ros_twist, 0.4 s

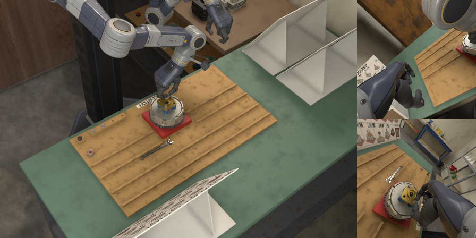R 422 -14 108, 0 -3 -100, 0 -100 3, 2, tips 18 34 106, 19 56 108, 6 45 63, -10 43 56, -22 42 51. L 362 259 202, 0 0 -100, -100 -1 0, 24, tips 16 -20 106, 16 -74 108, 6 -44 74, -10 -40 66, -22 -39 59. Base. Camera 1306 -699 1303, -49 42 -76, 61 79 3

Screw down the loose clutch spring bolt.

right_twist: {linear: {x: 0.003, y: -0.002, z: 0.000}, angular: {x: 0.02, y: -0.01, z: 1.55}}
right_gripper: {position: 0.010}
right_thumb: {thumb_x: -0.003, thumb_y: -0.003, thumb_z: 0.000}
right_index: {index_x: -0.003, index_y: 0.018, index_z: -0.003}
right_middle: {middle_x: 0.000, middle_y: 0.000, middle_z: 0.015}
right_ring: {ring_x: 0.000, ring_y: -0.003, ring_z: 0.008}
right_little: {little_x: 0.002, little_y: -0.007, little_z: 0.013}
left_twist: {linear: {x: 0.000, y: 0.000, z: 0.000}, angular: {x: 0.00, y: 0.00, z: 0.00}}
left_gripper: {position: 0.024}
left_thumb: {thumb_x: 0.000, thumb_y: 0.000, thumb_z: 0.000}
left_index: {index_x: 0.000, index_y: 0.000, index_z: 0.000}
left_middle: {middle_x: 0.000, middle_y: 0.000, middle_z: 0.000}
left_ring: {ring_x: 0.000, ring_y: 0.000, ring_z: 0.000}
left_little: {little_x: 0.000, little_y: 0.000, little_z: 0.000}
cmd_vel: {linear: {x: 0.000, y: 0.000}, angular: {z: 0.000}}
